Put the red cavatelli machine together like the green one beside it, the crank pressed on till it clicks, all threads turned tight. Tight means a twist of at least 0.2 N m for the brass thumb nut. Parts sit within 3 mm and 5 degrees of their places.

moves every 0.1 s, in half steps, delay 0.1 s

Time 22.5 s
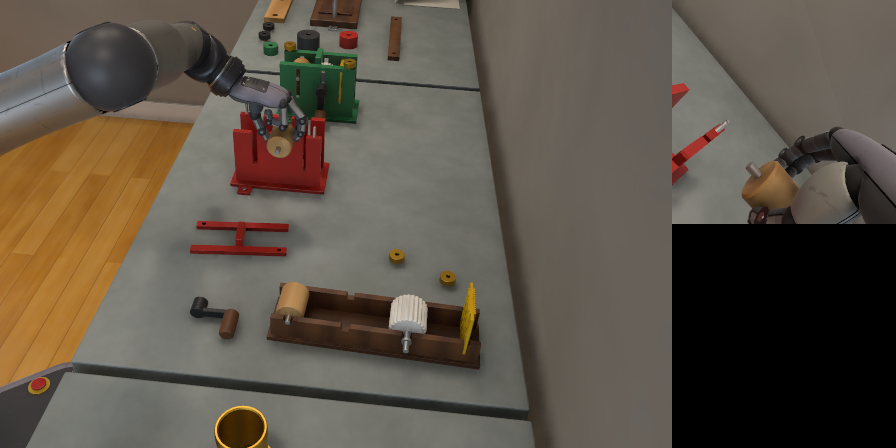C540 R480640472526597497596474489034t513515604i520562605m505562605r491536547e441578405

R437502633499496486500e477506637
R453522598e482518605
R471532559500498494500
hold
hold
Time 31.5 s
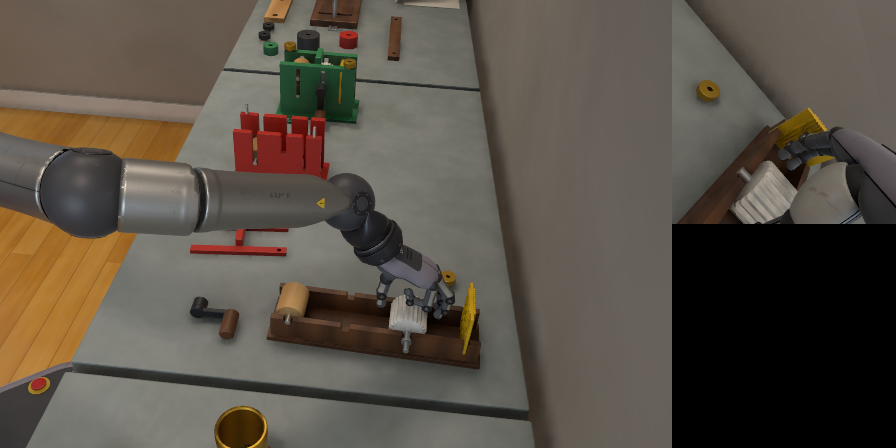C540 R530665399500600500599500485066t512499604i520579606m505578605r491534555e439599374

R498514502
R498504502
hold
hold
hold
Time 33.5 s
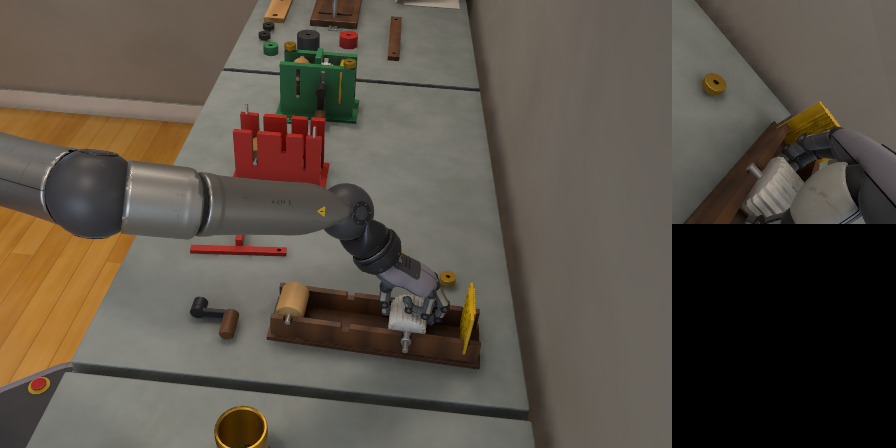C540 R530668399500600500599500485049t512507604i520569606m505569606r491534555e440600375

Rt501509500i500498500m500495499r500500499
Rt501518498i499494499m500491498r500500497
Rt502524496i499490498m500489497
Ri499490499
R498486500t501523496i499488499m500488497r500500498
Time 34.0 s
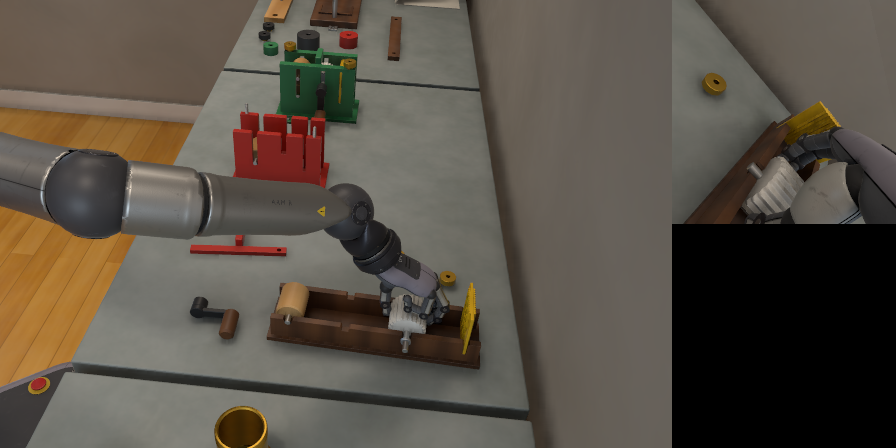C540 R530668399500600500599500485046t513510604i520568605m505568605r491534553e440600375

R498468500r500500498
R498448502r500500498
R496434502
R491426512r500500498e493484490
R485424525500500502500e492484492
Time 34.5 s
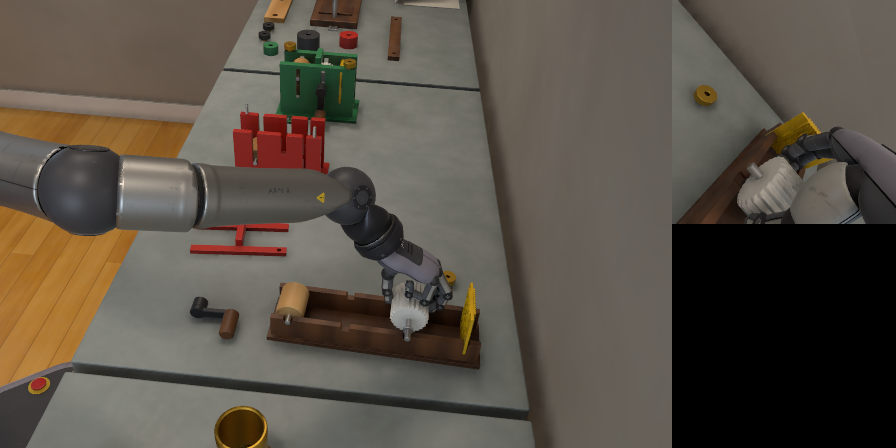C540 R530661400500600500599500485046t513510605i520568605m505568605r491534551e439598374

R473426551500498504500
R462434576500498506500r500501498
R450444601500498506500
R441454621500498508500
R435462633502498508500
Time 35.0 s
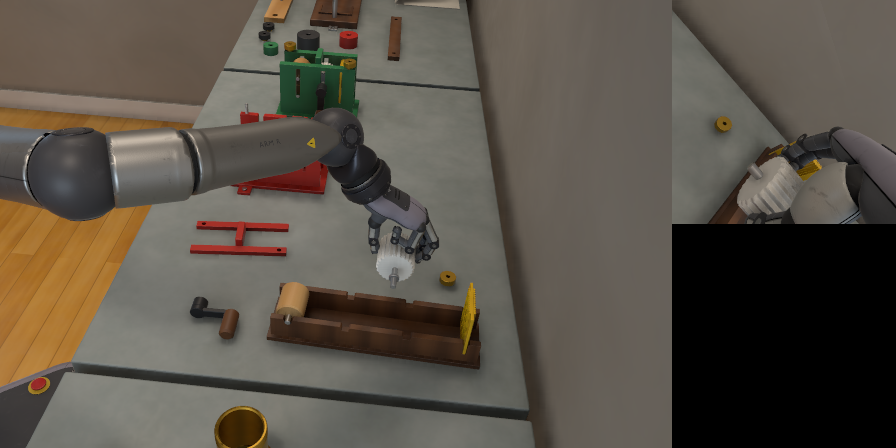C540 R523648413497600500599503486046t513510605i520568605m505568605r491535548e438594374

R430468640502498508500r500501499e513464551
R428470644502498508500e515468559
R428472646501498510500e516470569
R428472646501498510500
R428470646501498510500
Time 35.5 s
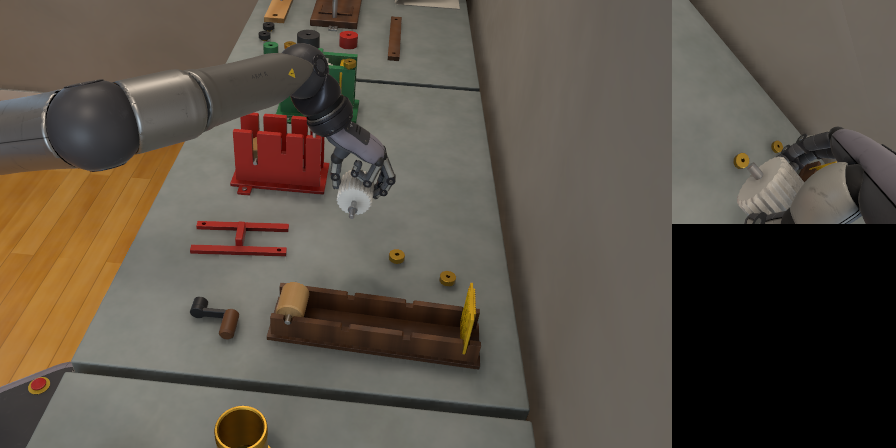C540 R509642441491600501599509487046t513510605i520568605m505568605r491536547e440586385

R426470646502498508500
R426470646502498508500e505474598
R426472646502496508500e502482604
R426472646501496510500e498488610
R426482644501498510500e494494614
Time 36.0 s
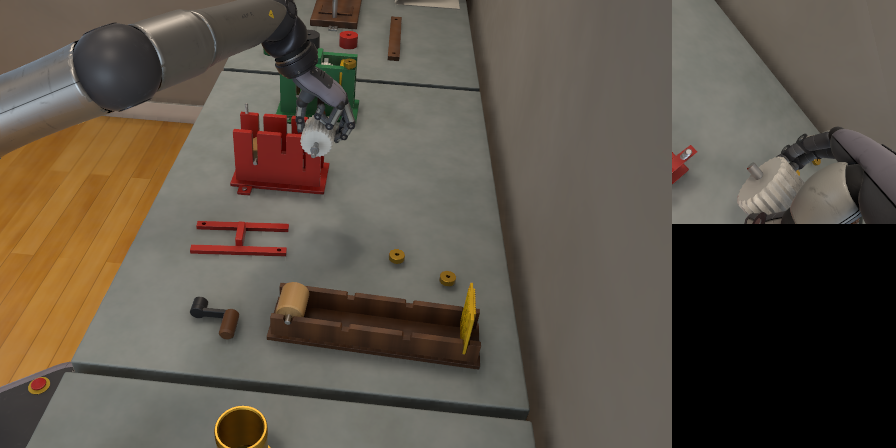C540 R495636471485599502598515489046t513510605i520568605m505568605r491536547e442580404

R426496642501498510500e490502616
R437516621e488512602
R453536588500498504500e494522574
R471540551e498520544
R487528523
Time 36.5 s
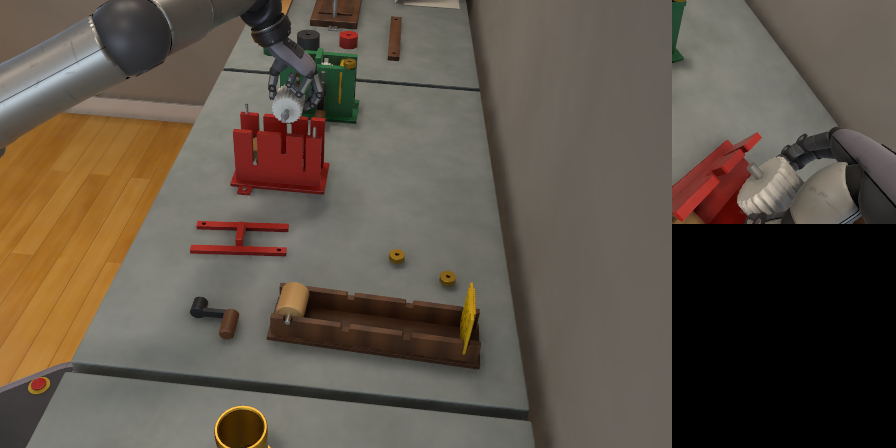C540 R483638495480598502597521490046t513510605i520568605m505568605r491536547e440581425

R494512508502500500500
hold
hold
hold
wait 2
R498510500
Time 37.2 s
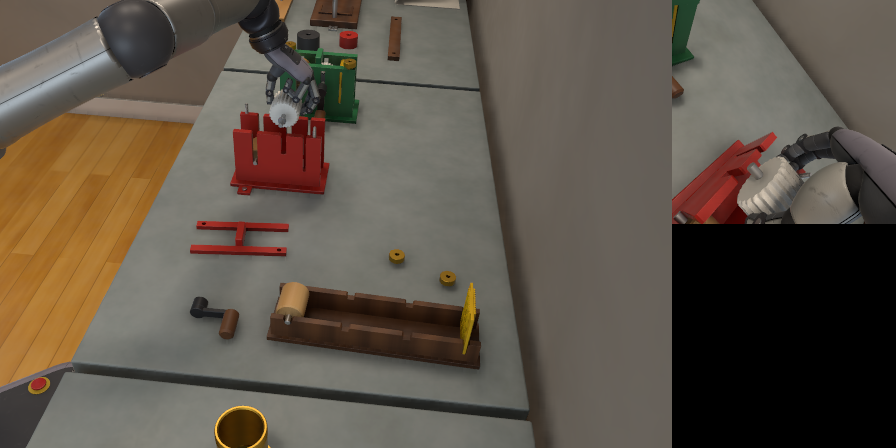C540 R482641497479598502597521490046t513510605i520568605m505568605r491536547e440582427

R498522500
R498534500
R498538502
R498540502
R498540500
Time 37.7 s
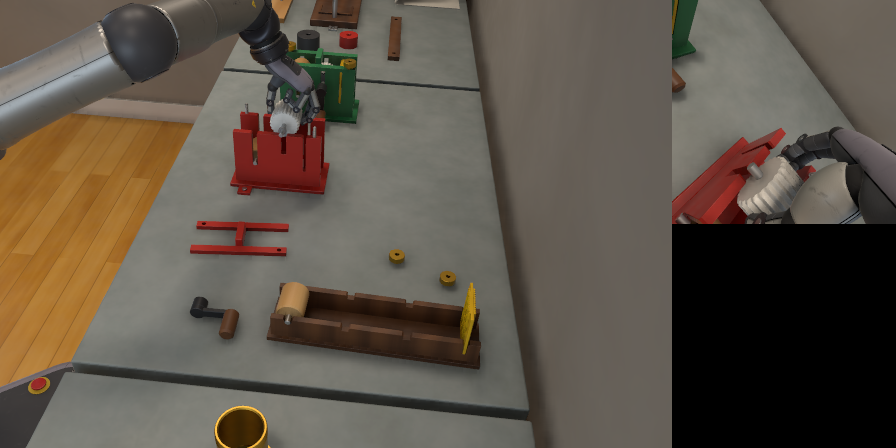C540 R482647497479598502597521490046t513510605i520568605m505568605r491536547e441584428

R498542500
R498540500
R496540500
R496536500
R498526500
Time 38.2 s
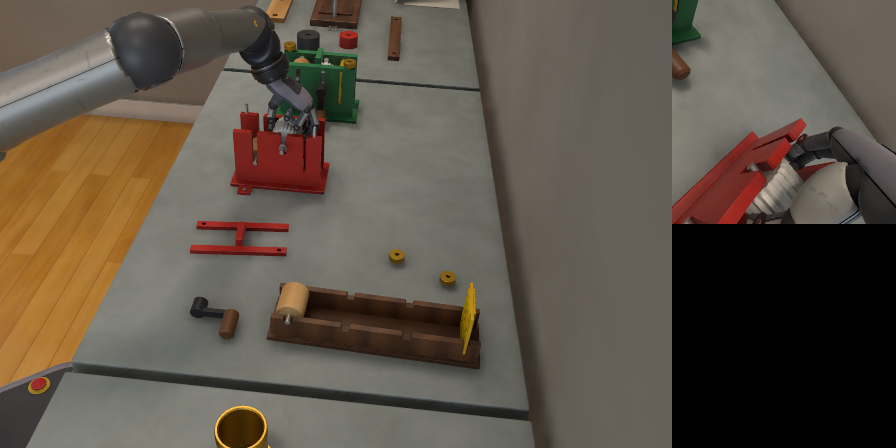C540 R482656497479598502597521490046t513510605i520568605m505568605r491536547e442587429

hold
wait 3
Rt500512499i500494499m499494499
Rt500499500i500499500m500499500
Rt500498500i500502500m500501500
Rt500498500i500503500m500503500
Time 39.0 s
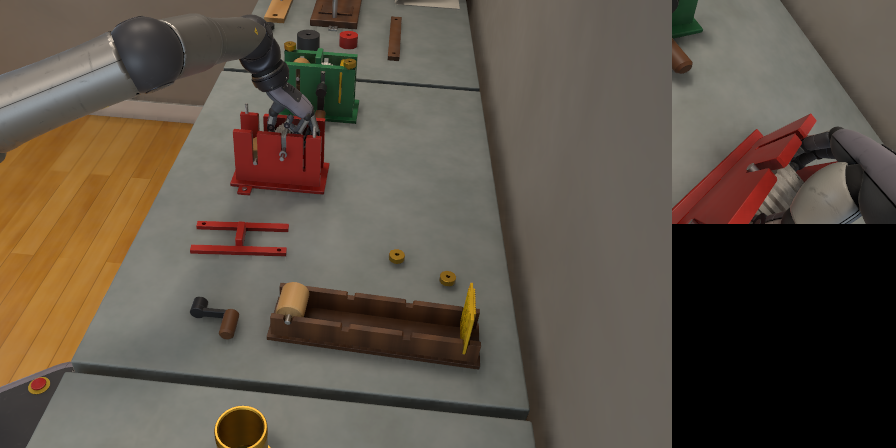C540 R482659497479598502597521490048t512508605i520568605m505568605r491536547e442589429

Rt500497500i500504500m500504500
Rt500496500i500505500m500505500r500499502
Rt500497500i500503500r500499504
Rt500499500r500498505
Rr500499505
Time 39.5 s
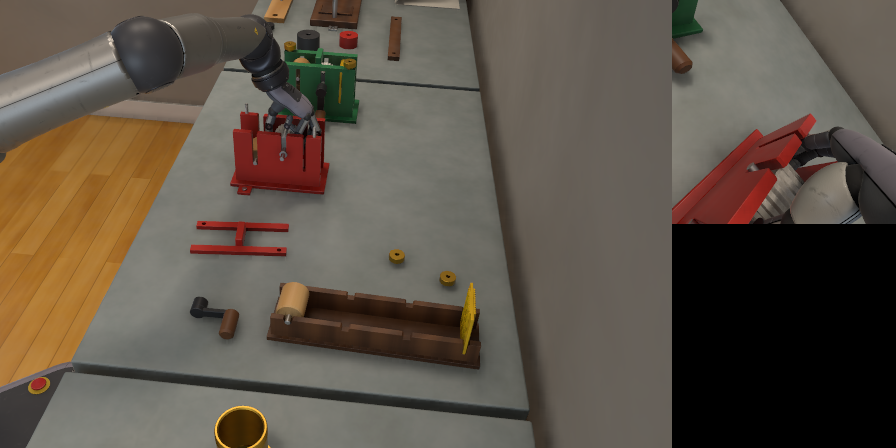C540 R482659497479598502597521490057t513504605i520574605m505574605r491535549e442589429

R496496500r500499505
R498486500e502502496
R502466500r500500502
R504450500
R504436500
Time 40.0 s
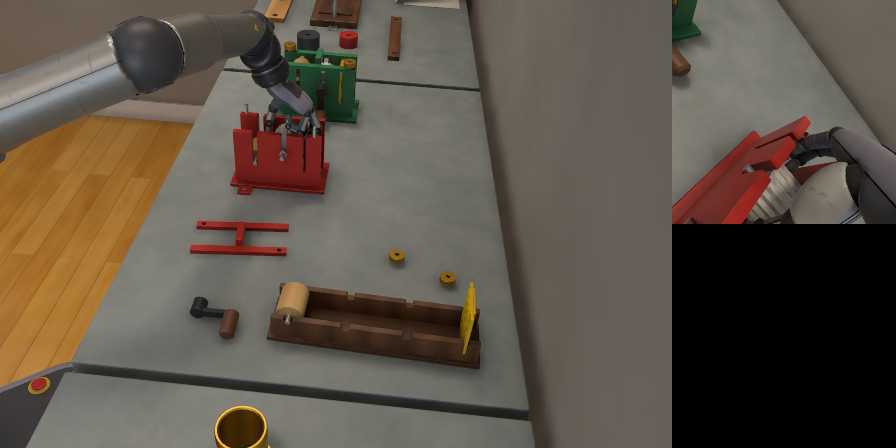C540 R482656497479598502597521490057t512504605i520574605m505574605r491533555e442589429

R502428498
R500424496
R499428478
R501438450e501470446
R503454414e507474412
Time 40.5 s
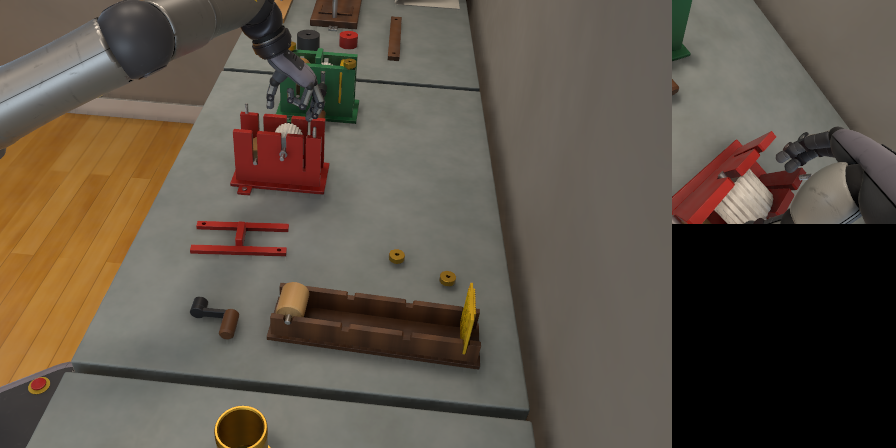C540 R483642495479598502597521491057t512504605i520574605m505574605r491534555e440583427

R506474384500502500500e508480386
R507494362e503488368
R506510348e498500358
R507518340500502500500e490514353
R507524336e482526353
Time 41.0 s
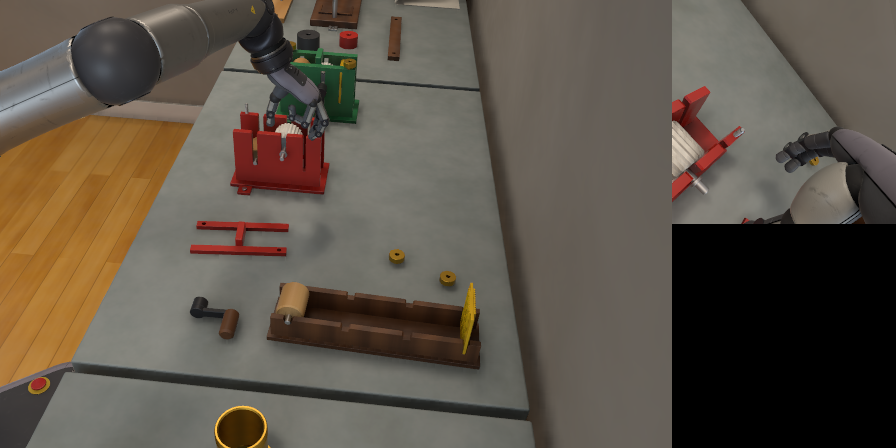C540 R485639470480598503597521490057t512504605i520574605m505574605r491534555e441579405

R507524336498504502500e472536356
R505526336e464548360
R507526338e455562365
R507526338500502500500
R507530338
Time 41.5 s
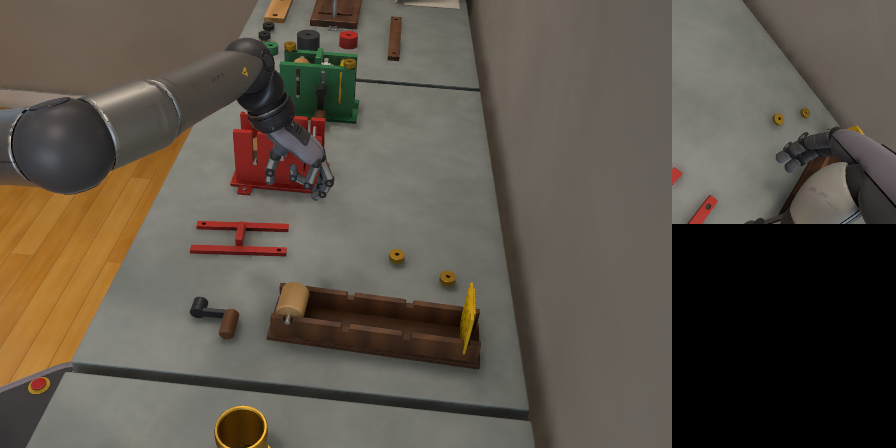C540 R487644436479598503597521488057t512504605i520574605m505574605r491534555e436586375

R507534342500504500500
R505542362
R504546396
R502540434
R500526466
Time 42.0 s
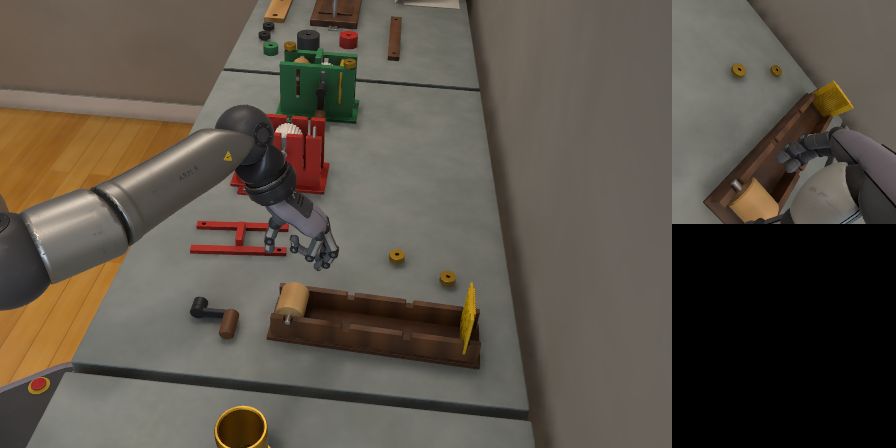C540 R489652408479598504597521486057t512504605i520574605m505574605r491534555e424605355

hold
R498504498498500500500
hold
R500498502
R500502502
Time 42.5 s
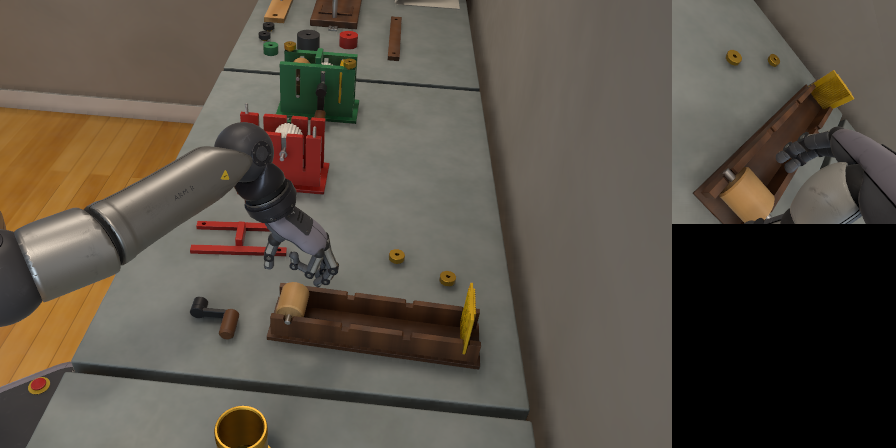C540 R489654405479598503597521486057t512504605i520574605m505574605r491534555e422609353

R504520500t500506500i500497500m500497500
R506542500t500502500i500499500m500499500
R506554500t500508500i500496500m500496500
R500558502t500499500i500501500m500501500
R496552504t500498500m500501500
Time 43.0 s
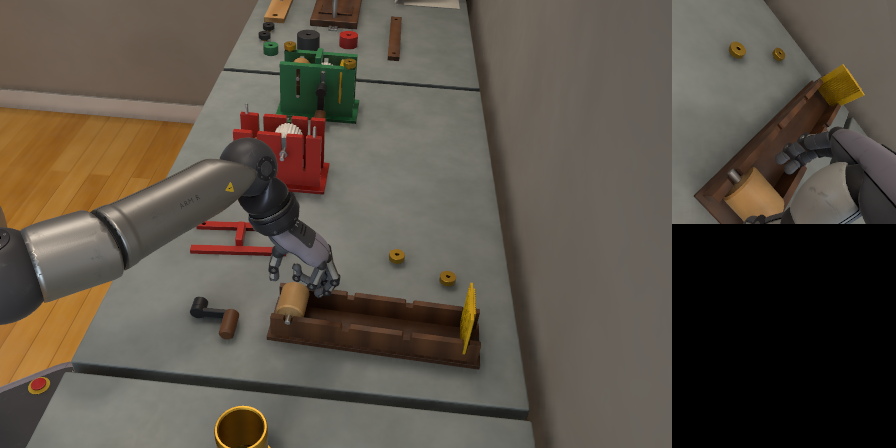C540 R490661405479598503597521486050t513509605i520571605m505572605r491534555e422609353

R492546504m500501500
R494530504
hold
hold
hold
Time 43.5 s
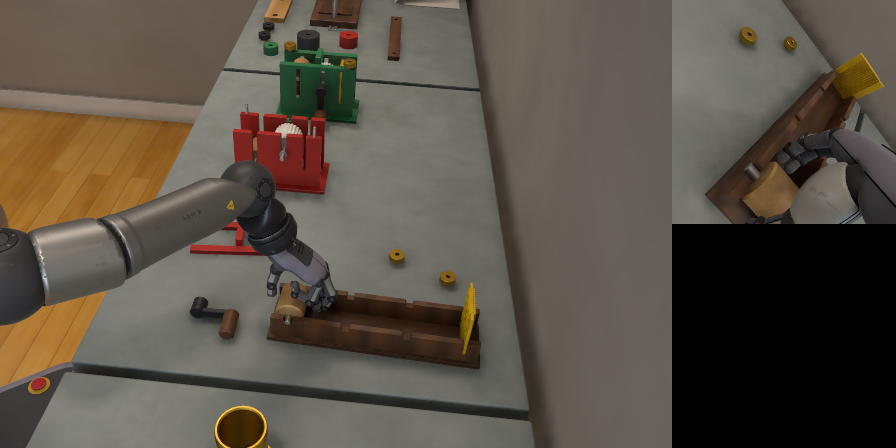C540 R489668405479598503597521486054t512506605i520573605m505573605r491534555e423609354

hold
R498498500t500504500i500496500m500496500
Ri500495500m500495500
Rt500504500m500495500
Rt500504500i500495500m500495500
Rt500504500i500495500m500495500
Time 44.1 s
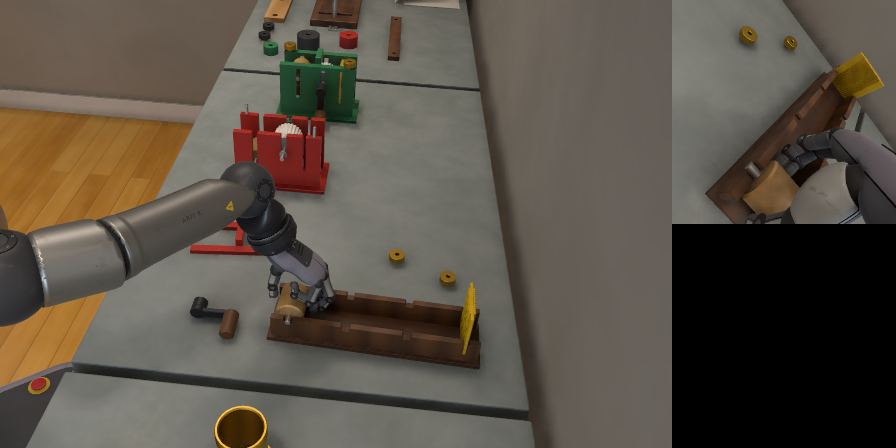C540 R489668405479598503597521486046t513510605i520568605m505568605r491534555e422609353

Rt500504500i500495500m500495500
Rt500504500i500495500m500495500
Rt500504500i500495500m500495500
Rt500500499i500499500m500499500
Rt501508499i500497499m500497499
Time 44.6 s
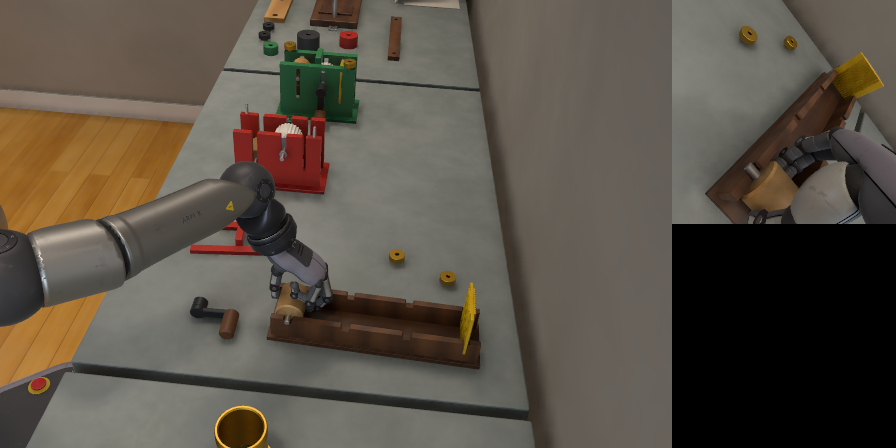C540 R489668405479598503597521486037t513512605i520562606m505562606r491534555e422609353

Rt501517497i499493499m500494498r500500498
Rt502523495i499490498m500490497
R498496502r500500497
R500480502t501522495i499488498m499488497
R500460502i499488497m499488496r500500498
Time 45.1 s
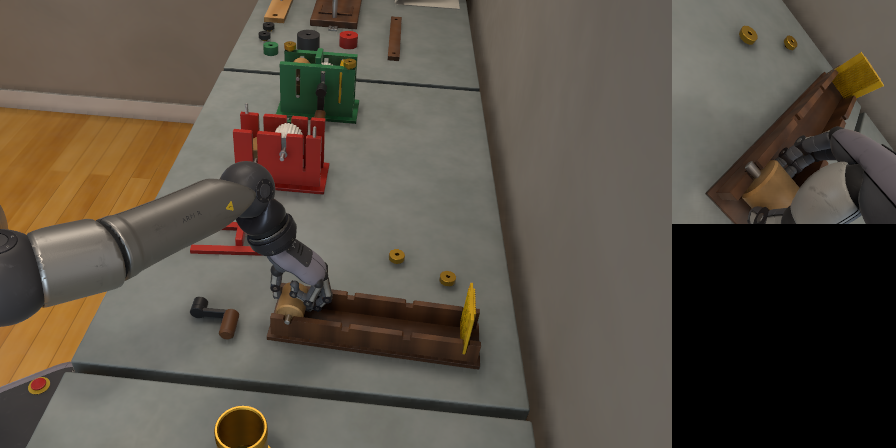C540 R489668405479598503597521486034t513515604i520562605m506562605r491534553e422609353

R498442504r500500498
R498434508500500498500r500500498
R495430526498500494500
R489432547499500490500i499489498r500501498
R482438579497500486500
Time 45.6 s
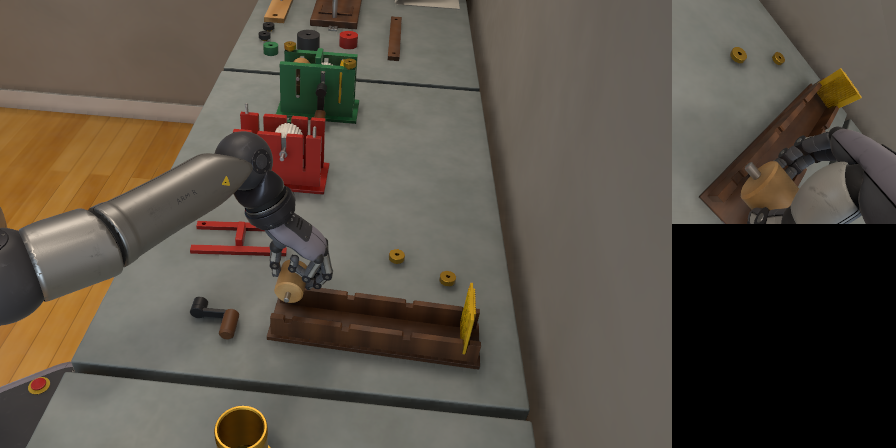C540 R489657407481598503597519486034t512514604i520561605m505561605r491534550e422609353

R476450603497500482500
R473462627495498476500r500501498
R468472642496498472500e554416581
R466476652498498470500e557416601
R461478656498498470500e556422621
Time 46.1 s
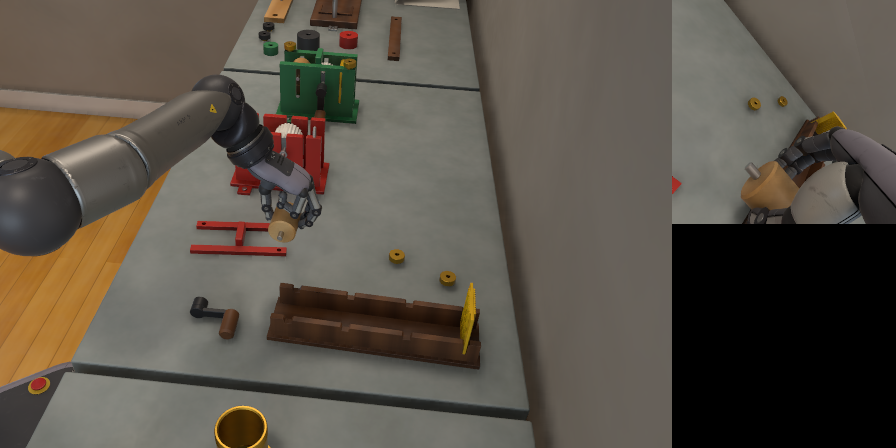C540 R485648429496600500599503486034t512514604i520561605m505561605r491535547e430595362

R461478658498496470500
R459478658498496472500
R459474658498496472500
R457474656498498470500e517456661
R455472656498498470500e507472663
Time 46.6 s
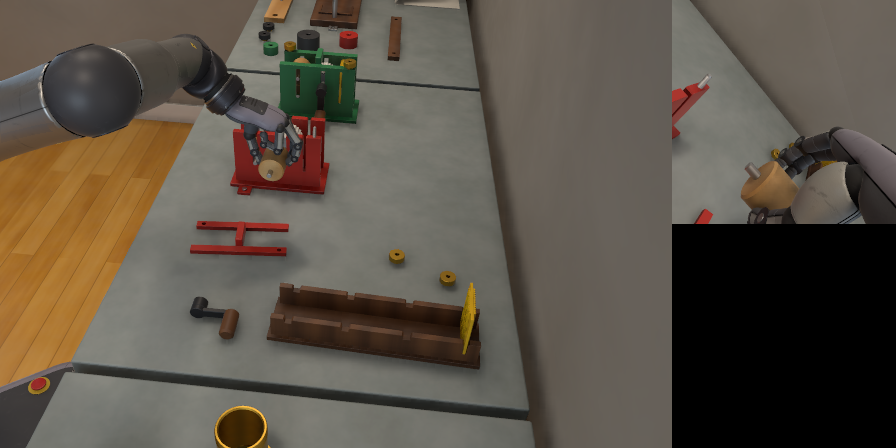C540 R478643461517599497598483488034t512514604i520561605m505561605r491535547e439580390

R453474656498498470500
R454478654498496472500
R454488644497496474500
R462508612499496478500
R474526573e485526583
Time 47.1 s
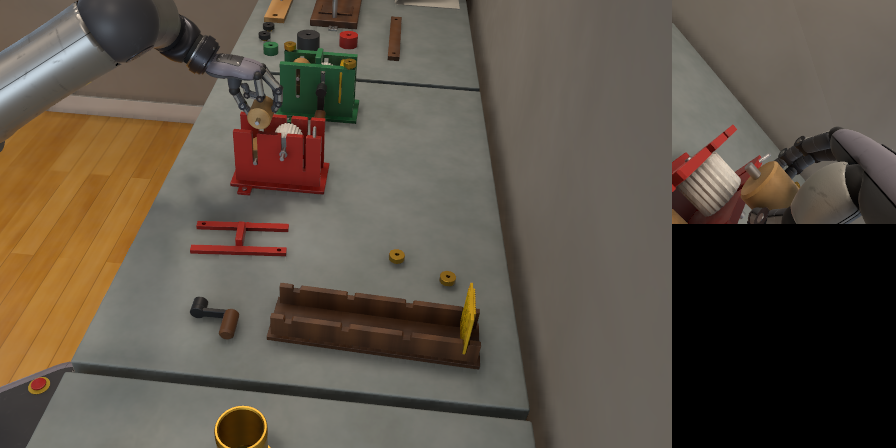C540 R471639491536593495593464490034t513514604i520561605m505561605r491535547e438576423

R486526537e496524544
R493516516500500496500
hold
hold
hold
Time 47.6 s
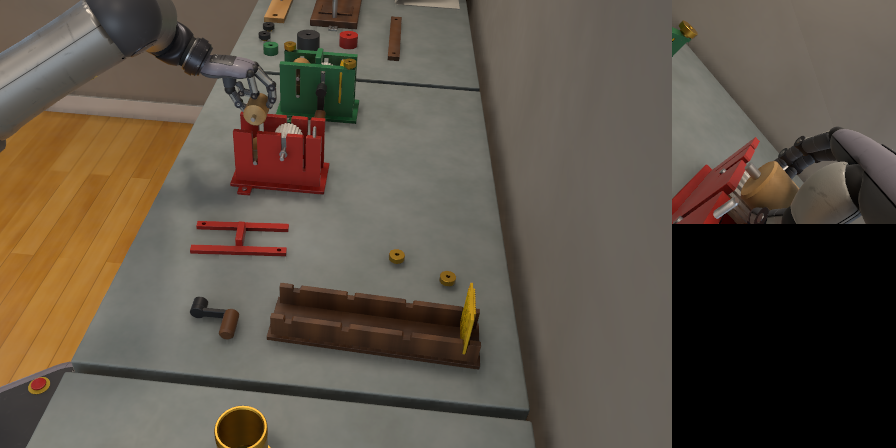C540 R468643498541591495591459490034t512514604i520561605m505561605r491535547e436579434

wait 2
R498498498
R498502498500498500500
R498510498
R498520498
R498528498
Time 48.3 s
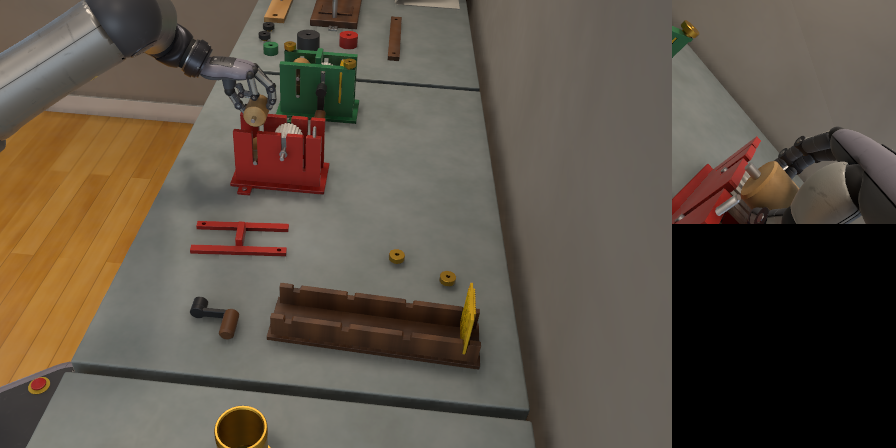C540 R468644498541591496591459491034t512514604i520561605m505561605r491535547e436579434

R498534500
R498538500
R498538500
R498538500
R498536500
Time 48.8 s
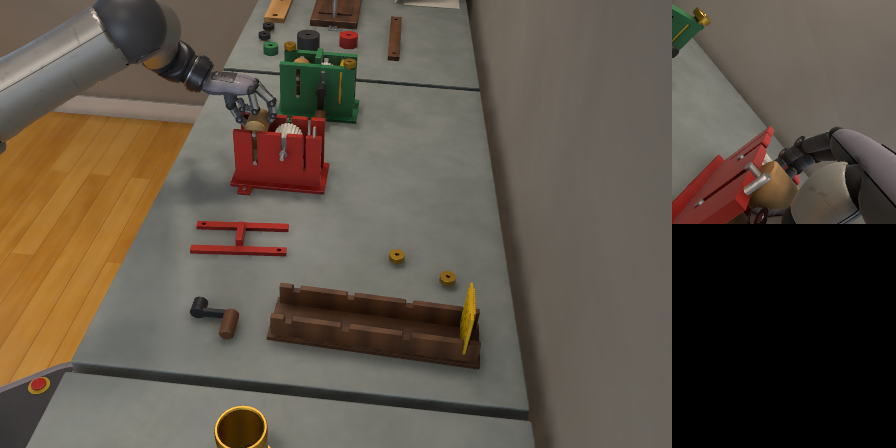C540 R469651498541591496591459491034t512514604i520561605m505561605r491535547e437582436

R498524500
hold
hold
R498500500
Re504506496
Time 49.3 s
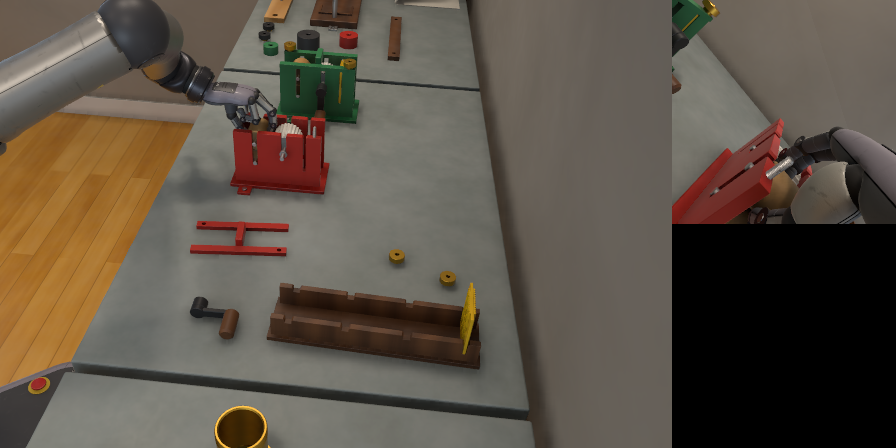C540 R469655498541591496591459491034t512514604i520561605m505561605r491535547e437585438

hold
hold
Rm500490497r500501500
Rt501512498i499494499m500495499
Rt500499500i500499500m500499500r500499500
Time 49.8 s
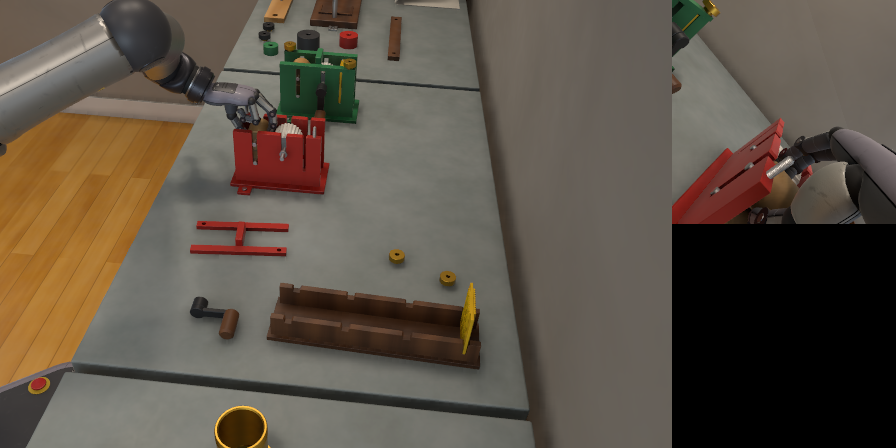C540 R469656498541591496591459491034t513514604i520561605m505561605r491536547e437586437

Rt500498500i500502500m500501500r500499500
Rt500498500i500503500m500503500
Rt500498500i500504500m500504500
Rt500496500i500506500m500506500r500500502
Rt500498500r500499504
Ri500503500r500499505
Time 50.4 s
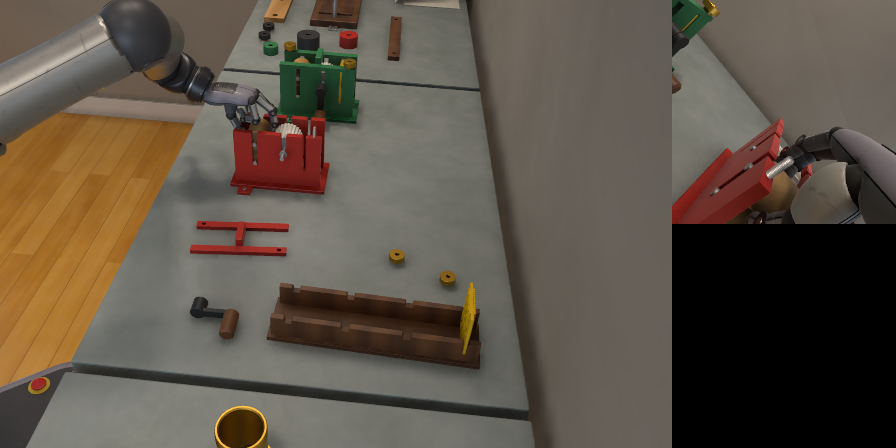C540 R469655498541591496591459491043t512510605i520566606m505566605r491535547e437586437

Rt500501500r500499505
Rr500500504
Rr500500503
R498496500r500500502
R494488502
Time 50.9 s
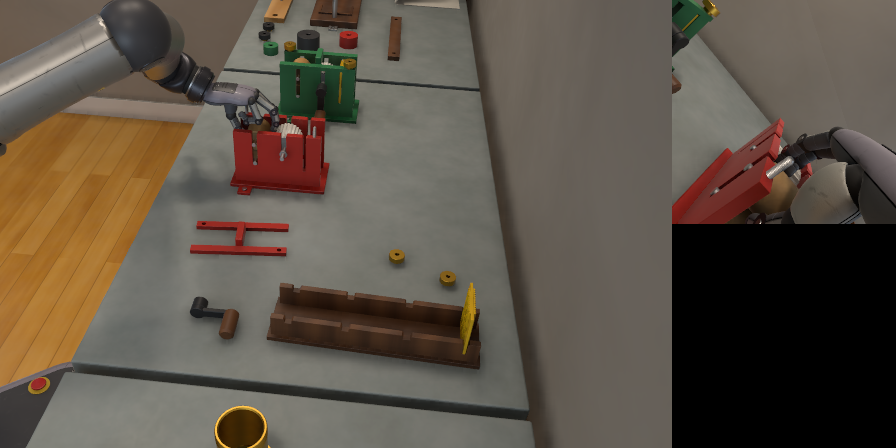C540 R469655498541591496591459491046t512510605i520569606m505569605r491534554e437586437

R488472501
R484450503
R484426501
R488406501e489454473
R492388500
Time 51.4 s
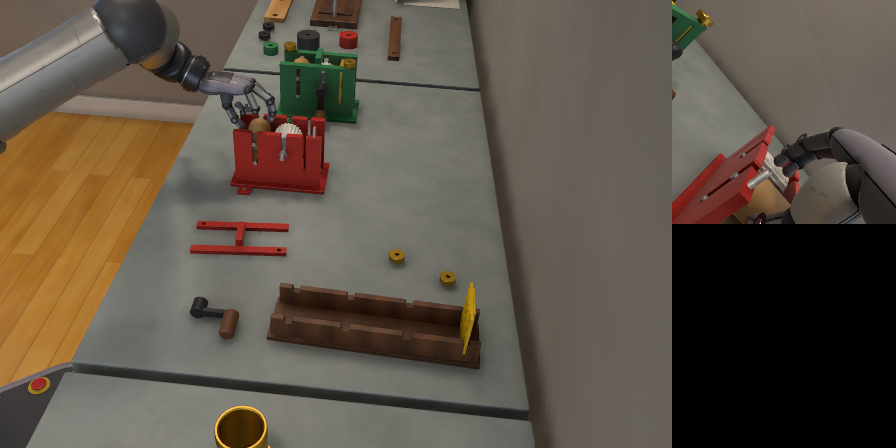C540 R467649498541591496591459491046t512510605i520569606m505569605r491534555e436581436

R494398500
R496428500
R498460500
hold
hold
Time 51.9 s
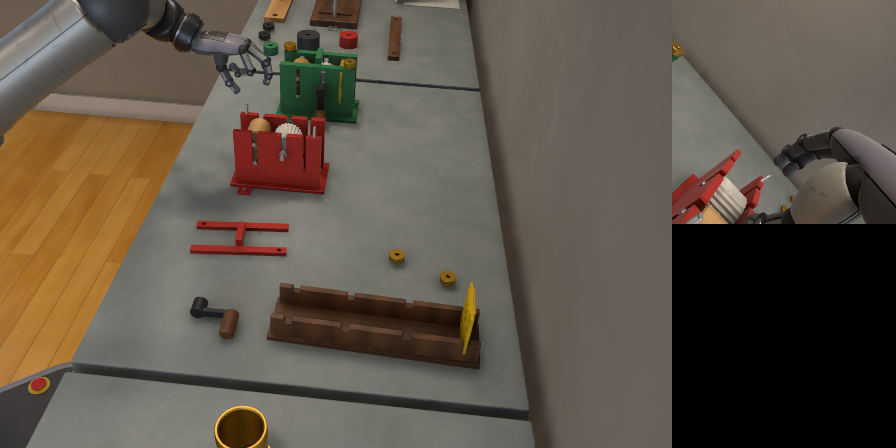C540 R466632498541591496591459491046t512510605i520569606m505569605r491534555e434573431

hold
hold
B501500500
B510501500
B524502500
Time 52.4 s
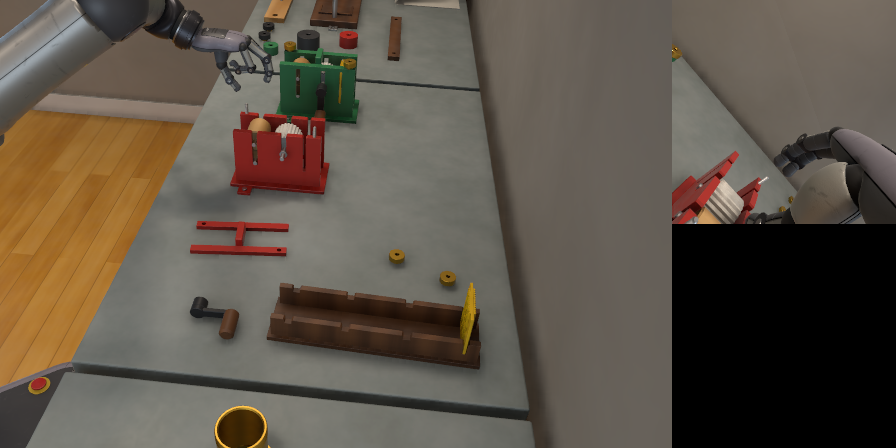C540 R466631498541591496591459491046t512510605i520569606m505569605r491534555e434573431

B539502499
R508506508 B546502499
B545503499
B535502499
B519501500
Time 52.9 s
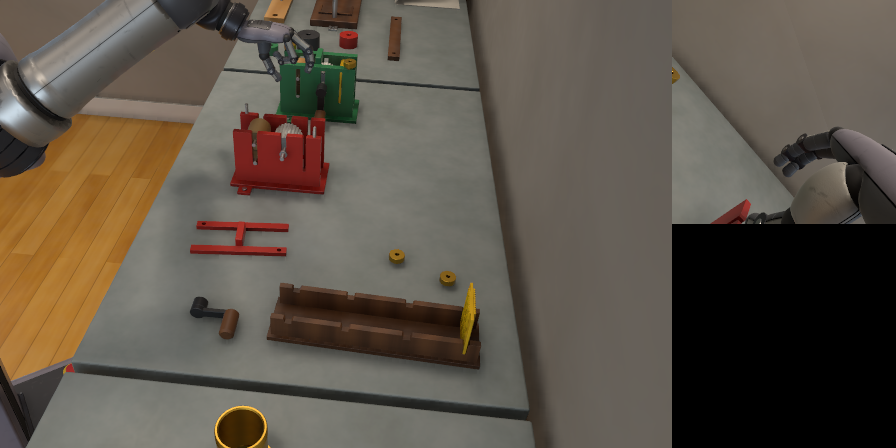C540 R485632511540591496591459491046t512510605i520569606m505569605r491534555e450573442

hold
hold
hold
hold
hold
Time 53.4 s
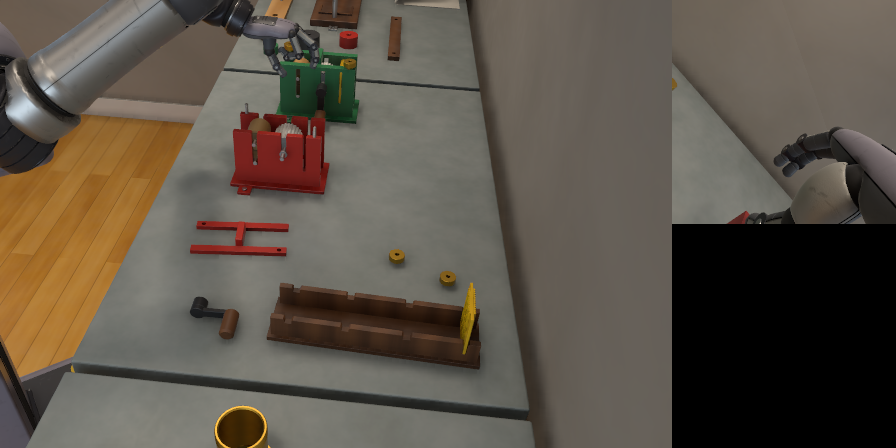C540 R486631511541591496591459491046t512510605i520569606m505569605r491534555e453573445

hold
hold
R498498496t500501500i500499500m500499500
R511502479500500502500t500509500i500491500m500491500
R524506453500500504500t500503500i500499500m500498500
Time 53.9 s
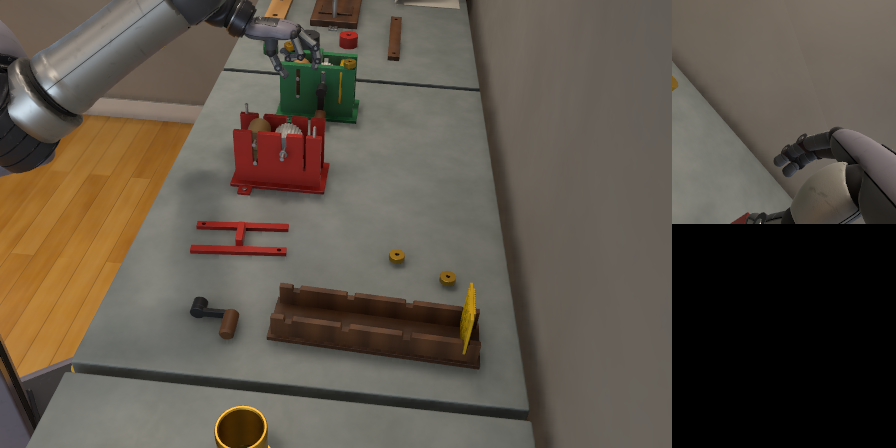C540 R486631511541591496591459491045t512510605i520568606m505568605r491534555e454573445

R544510418502502508500t501510499i500495499m500495499r500500499
R558514391501502512500t500504500i500494500m500495500r500500501e528504387
R569516371501502514500t500504500i500495500m500495500e527512365
R573518362501502514500t500503500i500496500m500496500r500500501e520520355
R573518358501502514500t500506499i500497499m500497499r500500499e508526352
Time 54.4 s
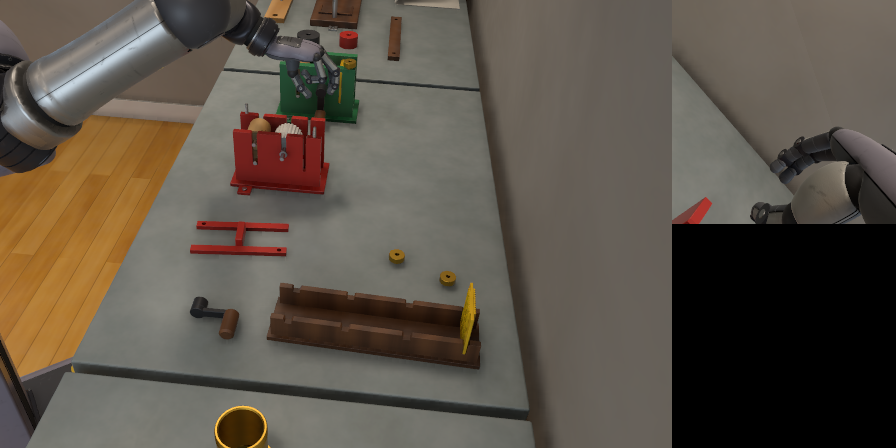C540 R497634493534594496593465490028t513519605i520559605m505560605r491534556e458573429

R574518356501502514500t501514497i499493499m500494498r500500497e498534354
R574518356501502514500t500501500i500499500m500499500r500500499e489540359
R576518356501502514500t501507498i500496499m500496499r500500499e481548367
R576518356501502514500t499493501i501503500m500502501r500500502
R574518356501502516500
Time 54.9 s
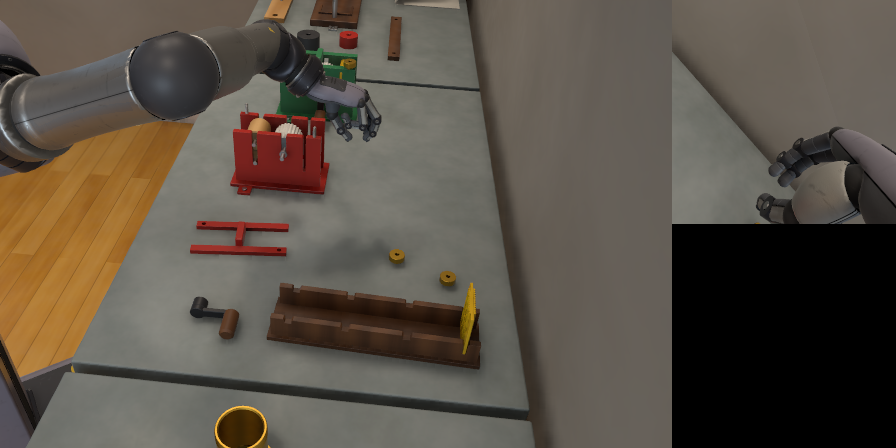C540 R512638463524597497596475488015t513527603i519555604m505555604r491534554e458580400

R574518356501502516500t499494502i500503501
R574516356501502514500t500497501
R574516356503502514500
R576516356503502514500
R576516354501502514500
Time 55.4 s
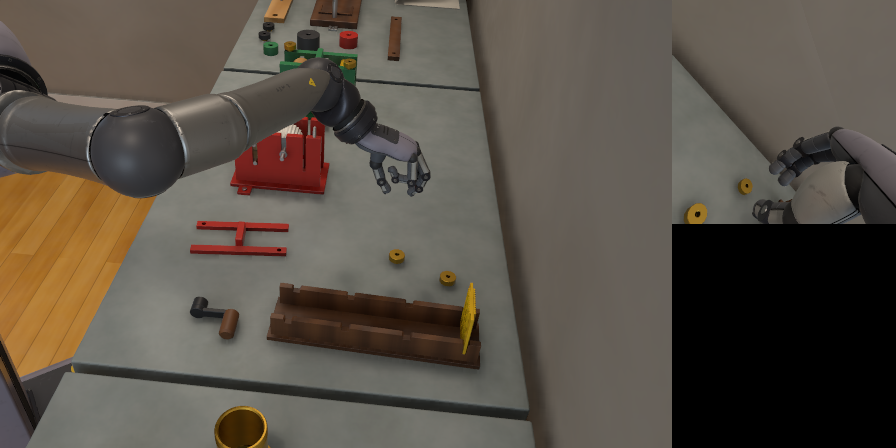C540 R528641434513599498598486487024t513521604i520558605m505557605r491534556e451591380

R574514354501502514500e489536475
R571514358501502514500
R567514363501502512500
R558510385501502510500
R545506410
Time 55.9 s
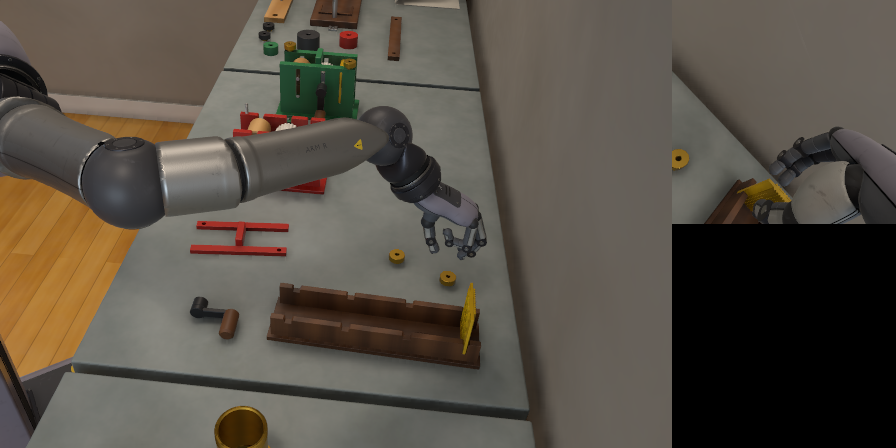C540 R542645405503600500599497485024t513521604i520558605m505557605r491534556e449597375

R527500445500500504500
R513498473
hold
hold
hold
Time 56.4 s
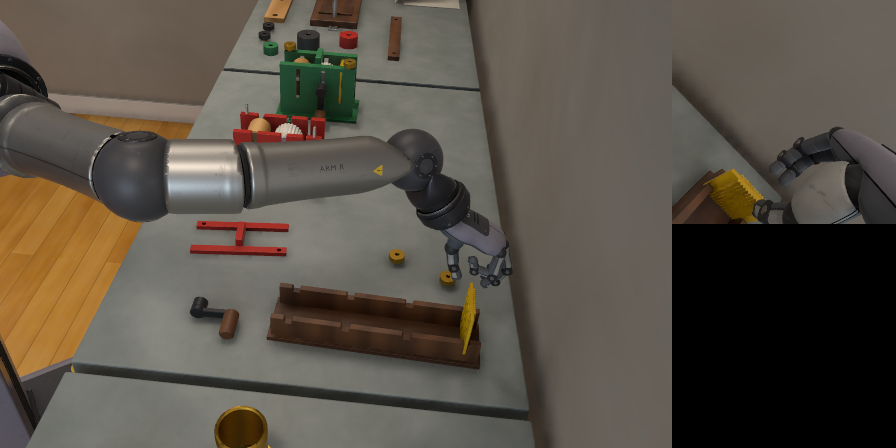C540 R547646396500600500599500485024t513521604i520558605m505557605r491534556e451597378

hold
R506516502
R512532503498500500500
R512544503
R508546502
R504544500
